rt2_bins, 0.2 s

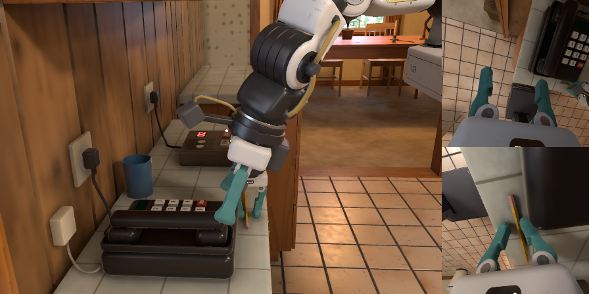R 509 35 785, 0 0 -100, 100 9 0, 17. L 530 313 956, 35 0 -94, 0 -100 0, 72. Camera 498 788 1198, 8 -94 -34, -100 -8 -2

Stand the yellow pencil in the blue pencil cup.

0 116 130 128 128 128 152 197 111 153 138 128 141 128 0
